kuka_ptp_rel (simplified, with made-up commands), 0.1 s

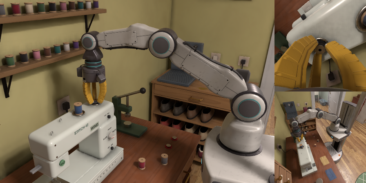R joints -3 53 47 80 30, 617 32 292, 1 0 -100, 44 90 0, 19. Torso joints 535. Camera 158 804 702, 31 -87 -38, -94 -34 1

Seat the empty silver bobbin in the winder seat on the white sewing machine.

GRIP(33.9)
